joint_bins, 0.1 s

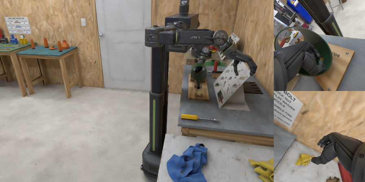R joints 69 101 -68 119 73 -43 28, 460 -436 1252, 21 0 -98, 98 1 21, 45, tips 12 11 105, 18 67 105, 3 68 105, -11 68 102, -23 70 92. L joints -61 48 21 117 86 -72 -111, 130 341 939, 1 1 -100, 24 97 1, 3, tips 15 -27 90, 16 -48 91, 6 -36 60, -8 -34 53, -18 -33 48. Torso joints 926. Base. Camera 408 -1439 1595, -41 80 -43, 90 44 -3

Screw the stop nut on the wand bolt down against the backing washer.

128 128 128 128 128 128 128 141 128 128 128 128 128 128 128 128 128 128 128 128 128 128 128 146 156 95 132 125 132 115 0 128 127 127 128 128 128 128 128 128 128 128 128 128 127 127 128 128 128 128
